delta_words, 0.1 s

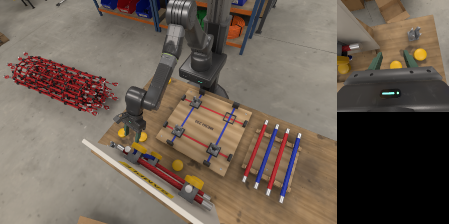R -264 707 295, -32 85 -42, -79 0 61, 60. Base. Camera 817, -10 85 51, 99 12 0

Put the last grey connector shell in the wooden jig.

R left 51 down 11 cw 6 tipleft 1 open 8 B500500500
